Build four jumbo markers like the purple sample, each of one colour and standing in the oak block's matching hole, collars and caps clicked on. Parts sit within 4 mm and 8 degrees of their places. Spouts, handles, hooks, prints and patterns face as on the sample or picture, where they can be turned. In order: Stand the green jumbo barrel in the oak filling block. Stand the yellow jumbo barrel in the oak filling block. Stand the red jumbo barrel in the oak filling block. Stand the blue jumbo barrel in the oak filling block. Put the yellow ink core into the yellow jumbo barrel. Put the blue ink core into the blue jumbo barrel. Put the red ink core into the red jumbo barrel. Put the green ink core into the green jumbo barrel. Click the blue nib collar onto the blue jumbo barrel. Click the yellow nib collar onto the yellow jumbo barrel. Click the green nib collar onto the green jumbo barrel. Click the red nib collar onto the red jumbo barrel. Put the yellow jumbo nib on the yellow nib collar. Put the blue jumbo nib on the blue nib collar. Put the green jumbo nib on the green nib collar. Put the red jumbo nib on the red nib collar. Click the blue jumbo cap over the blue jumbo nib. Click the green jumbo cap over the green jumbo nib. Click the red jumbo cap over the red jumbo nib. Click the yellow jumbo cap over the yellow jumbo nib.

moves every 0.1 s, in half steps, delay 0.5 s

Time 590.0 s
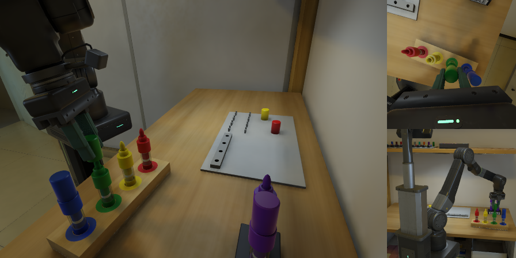C526 R450551334521598500502500400029e413445410

hold
hold
hold
R499506502
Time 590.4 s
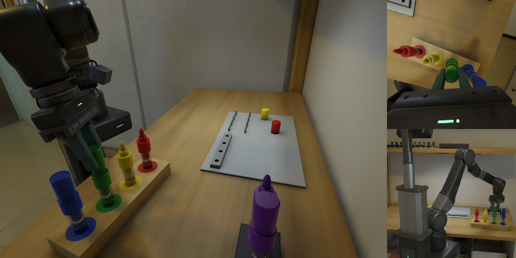C526 R450556335521598500502499400029e414446408

R499514502
R499516502
R499516502
R501524503
R501528503
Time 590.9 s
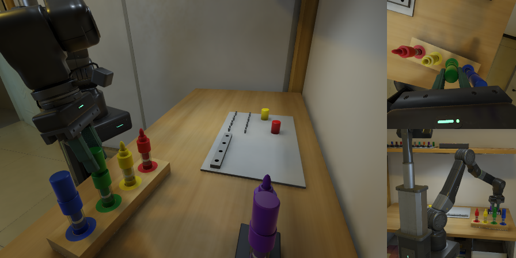C526 R450557335521598500502499400029e414446408

R501528503
hold
hold
R500514504
